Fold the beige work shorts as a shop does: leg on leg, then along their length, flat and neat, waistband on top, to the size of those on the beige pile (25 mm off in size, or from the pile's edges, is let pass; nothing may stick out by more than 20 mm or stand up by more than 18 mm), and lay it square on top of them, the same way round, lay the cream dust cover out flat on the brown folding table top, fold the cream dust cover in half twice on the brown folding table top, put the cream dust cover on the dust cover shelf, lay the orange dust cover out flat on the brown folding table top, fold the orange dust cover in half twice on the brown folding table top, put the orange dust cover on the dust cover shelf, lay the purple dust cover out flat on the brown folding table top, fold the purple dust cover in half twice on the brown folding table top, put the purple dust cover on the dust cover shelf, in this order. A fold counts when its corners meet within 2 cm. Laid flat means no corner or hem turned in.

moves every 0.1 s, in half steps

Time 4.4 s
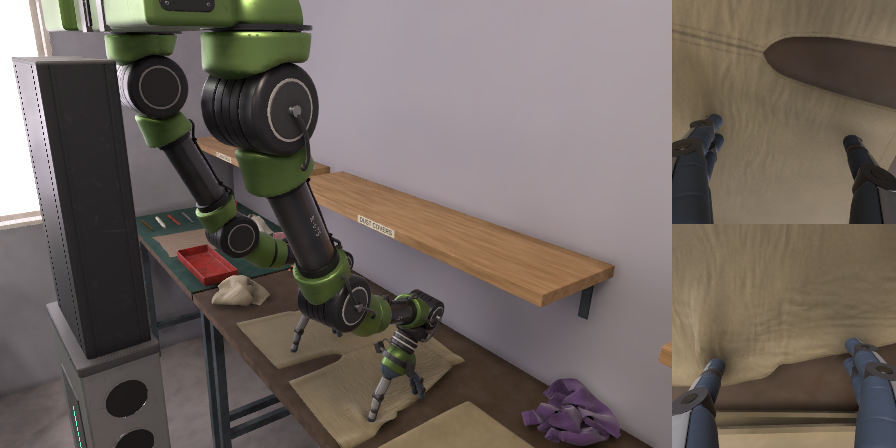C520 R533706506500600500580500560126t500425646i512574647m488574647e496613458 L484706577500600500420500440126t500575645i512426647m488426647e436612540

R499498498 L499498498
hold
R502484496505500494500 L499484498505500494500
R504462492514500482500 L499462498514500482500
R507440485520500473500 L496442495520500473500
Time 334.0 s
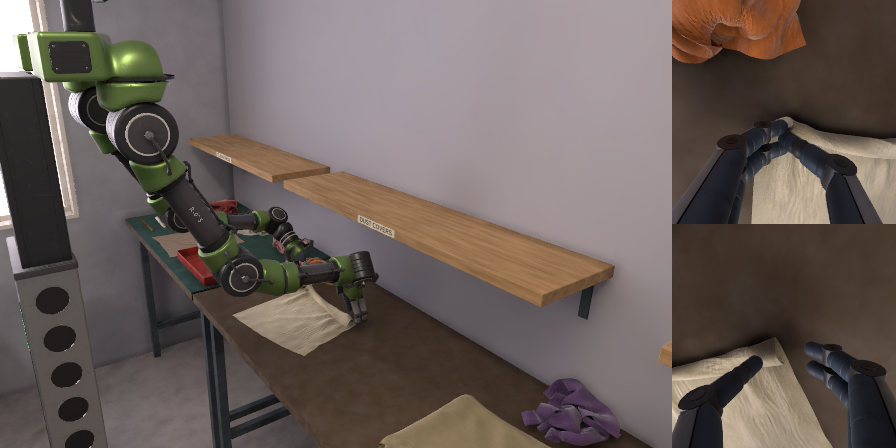C520 R511698599510596525542518411049t500467646i512531647m488533647e439631528 L471703662525597495565480426000t500503643i512495647m488499644e378629627

R506472471494500492500m500501500 L503518510495502506500
R504472472494500492500 L503516510495500506500
R503478480i500501500
hold
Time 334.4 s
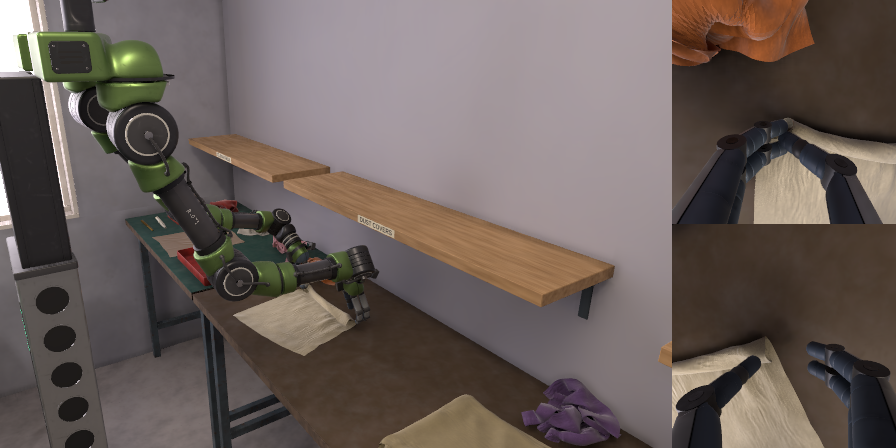C520 R512694595514597522543514411050t500466646i512533647m488533647e437632525 L472705663522597492565480427000t500503643i512495647m488499644e383625631

L498500501
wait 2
R499498498
hold
Lt500486492i500515492m500507496
Lt500505499i500496498m500491501
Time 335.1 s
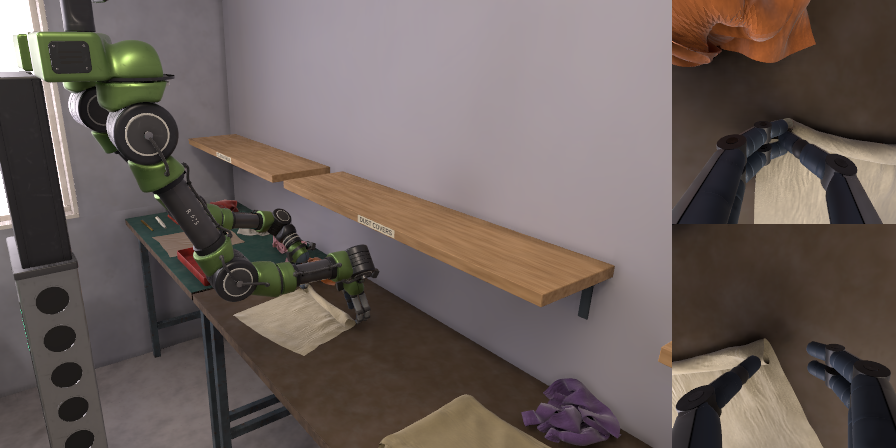C520 R513694595514597522543514411050t500466646i512533647m488533647e436632525 L472705664521597492565480427000t500503643i512495647m488498644e383625631

Lt500523502i500480500m500478502
Lt500529503i500474500m500472503
Lt500526502i500475500m500477502
Li500486500m500486501
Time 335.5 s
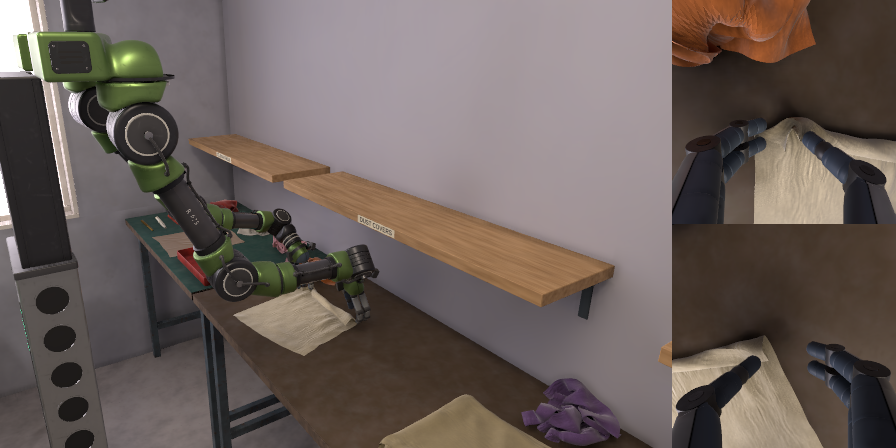C520 R513694595514597522543514411050t500466646i512533647m488533647e436632525 L472705664521597492565480427043t500531646i512471647m488471647e383625631

Lt500506500
Li500498500m500497500
hold
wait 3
R490492493499500498500 L486486495504502499500
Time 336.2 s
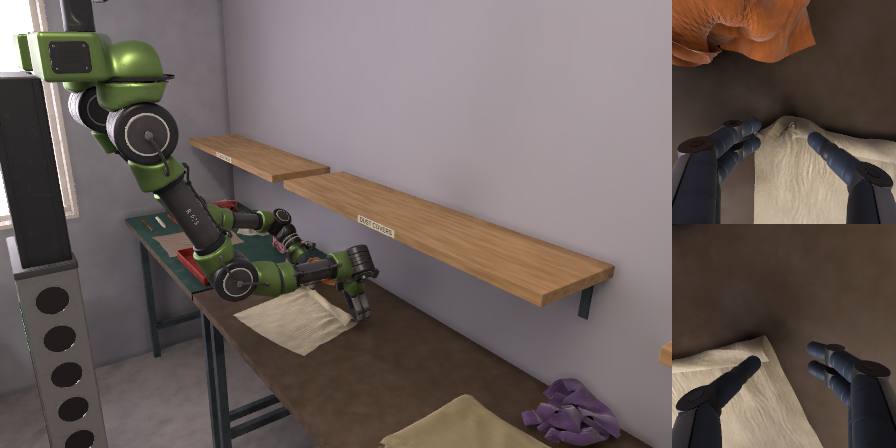C520 R513694595514597522543514411050t500466646i512533647m488533647e436632525 L472705664521597492565480427050t500535646i512467647m488467647e383625631

R480482482496500495500 L469468488509502499500
R468472473495498494500 L451452484514502499500
R460466469494496492500 L440440479517502500500
R458464466494496492500 L438436479520502500500
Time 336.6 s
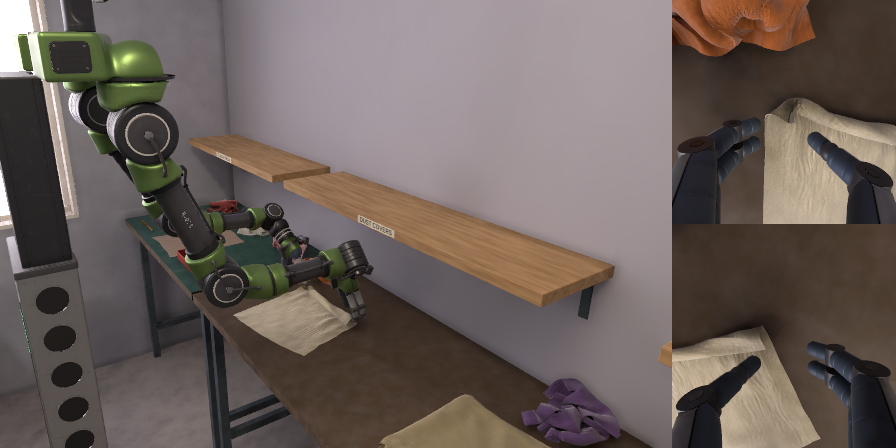C520 R508690591517596520544510411050t500466646i512533647m488533647e431635523 L465698662522598499564485425051t500535646i512467647m488467647e375631624

R458464466491496491500 L438434479520502500500
R460464465491496491500 L439436480518504501500
R459464468491496491500 L438436479518504501500
R459464468493496493500 L438436479518504501500
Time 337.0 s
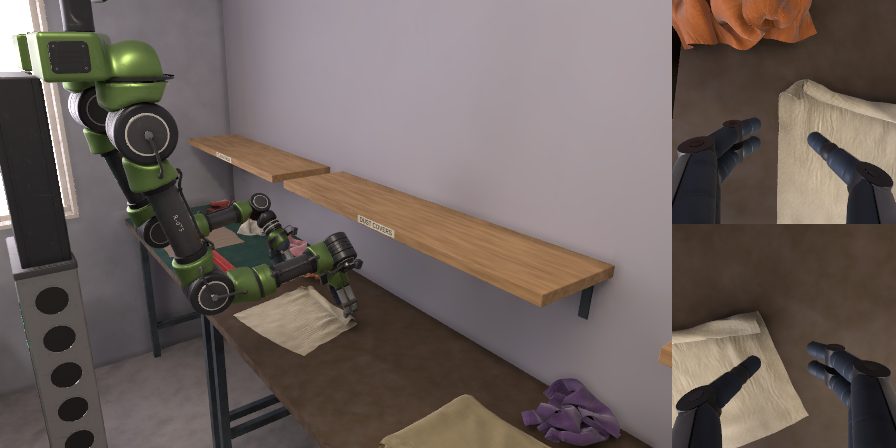C520 R502685586521596516546504411050t500466646i512533647m488533647e424638519 L455688659522597509563493422051t500535646i512467647m488467647e364637616

R457464467493496493500 L438436479520502500500
R464470471494498495500 L450446482516502501500
R477480482 L466466487
L484484495
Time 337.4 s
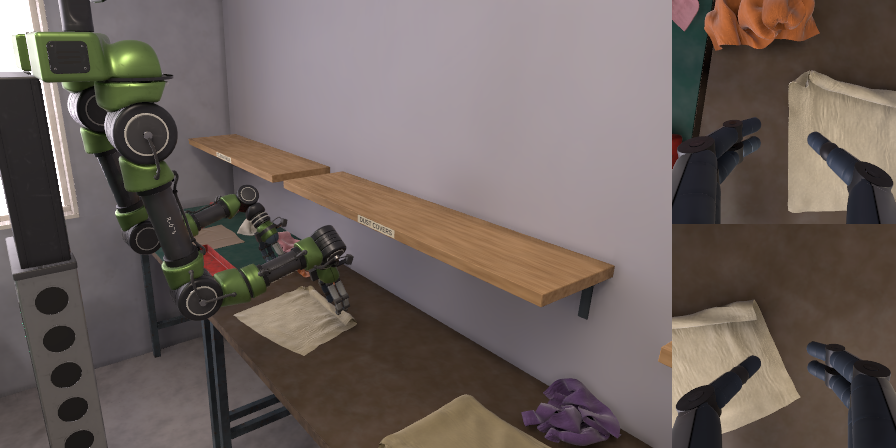C520 R497680582524596513547500412050t500466646i512533647m488533647e418639516 L448681656522596517562500421051t500535646i512467647m488467647e356639610

hold
hold
hold
R496500498t500501500i500499500m500499500 L495500494t500499500i500501500m500501500
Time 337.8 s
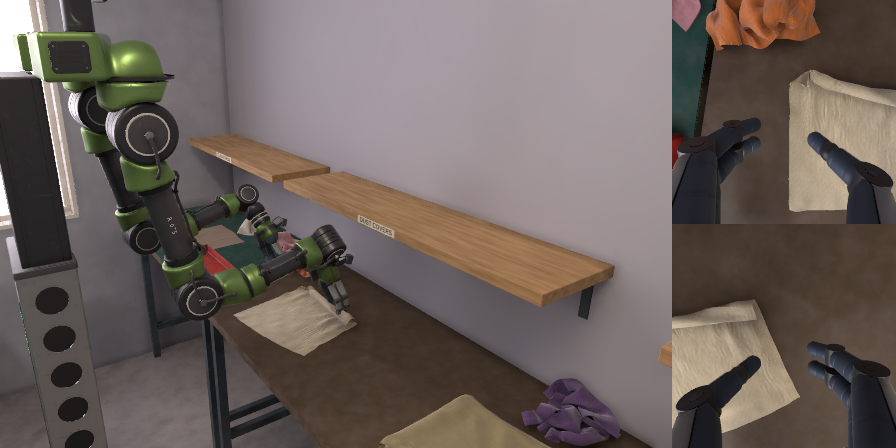C520 R497680582524596513547500412050t500466646i512533647m488533647e418639516 L448680656521596517562500421050t500535646i512467647m488467647e356639610

R481514494503494500500t500506500i500495500m500495500 L482514471499504498500t500495500i500505500m500505500
R466530490505490504500 L468530446494510499500
R452544485506486508500t500506500i500495500m500495500 L458542425492516499500t500495500i500505500m500506500
R448550483506484508500t500506500i500495500m500495500 L452548414490518497500t500495500i500505500m500506500
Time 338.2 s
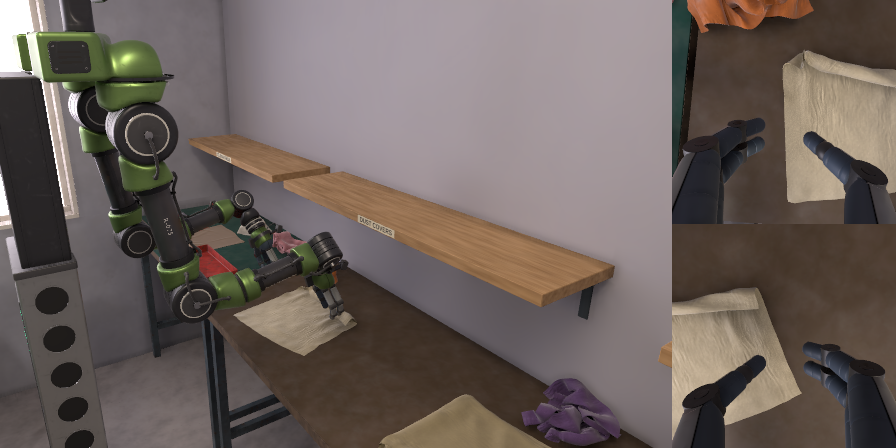C520 R492685580521596516552503415039t500472646i512528647m488528647e415640514 L443685649523597513557498418040t500529646i512472647m488473647e352640606

R447552484506484508500t500506500i500495500m500495500 L450550410490518497500t500495500i500505500m500506500
R447552484506484508500t500506500i500495500m500495500 L449550409489518498500t500495500i500505500m500506500
R447550484507484510500t500506500i500495500m500495500 L449552409489518498500t500495500i500505500m500506500
R447550484507484510500t500506500i500495500m500495500 L450552410489518498500t500495500i500505500m500506500
